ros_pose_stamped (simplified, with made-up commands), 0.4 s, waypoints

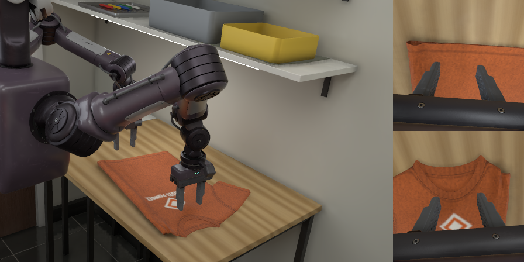R 404 -284 74, 4 -1 -100, -98 22 -4, 54. L 494 124 74, 3 -1 -100, 98 -22 3, 53. Base. Camera -406 -981 722, 70 61 -37, 68 -72 10
right_pose: {position: {x: 0.4041, y: -0.2842, z: 0.0736}, orientation: {x: -0.626, y: 0.780, z: -0.014, w: 0.012}}
right_gripper: {position: 0.0536}
left_pose: {position: {x: 0.4940, y: 0.1244, z: 0.0741}, orientation: {x: 0.780, y: 0.625, z: 0.011, w: 0.013}}
left_gripper: {position: 0.0528}
base: {forward: 0.0000, left: 0.0000, turn_left: 0.000}

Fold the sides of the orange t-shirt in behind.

right_pose: {position: {x: 0.4766, y: -0.3007, z: 0.0676}, orientation: {x: -0.626, y: 0.780, z: -0.005, w: 0.005}}
left_pose: {position: {x: 0.5665, y: 0.1077, z: 0.0667}, orientation: {x: 0.780, y: 0.625, z: 0.005, w: 0.004}}
left_gripper: {position: 0.0558}
base: {forward: -0.0001, left: 0.0000, turn_left: 0.000}
